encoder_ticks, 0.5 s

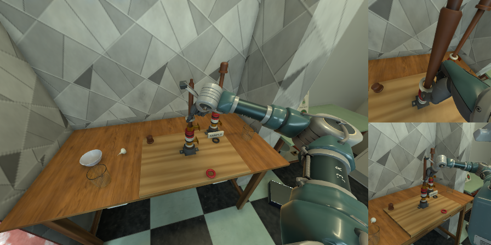R joints 96 69 -84 113 -123 78 -78, 587 -287 274, 34 29 -89, 66 -75 1, 30, tips 16 16 125, 16 76 125, 6 45 63, -11 43 56, -22 42 51. Torso joints 671. Base. Head -25 35. Camera 133 -42 609, 74 -34 -58, -42 -91 0
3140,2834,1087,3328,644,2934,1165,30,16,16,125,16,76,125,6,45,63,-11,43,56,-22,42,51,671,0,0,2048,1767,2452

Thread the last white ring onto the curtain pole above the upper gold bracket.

3090,2843,1069,3341,594,2891,1200,15,16,26,124,17,68,124,6,44,63,-11,43,56,-22,41,51,671,0,0,2048,1767,2452
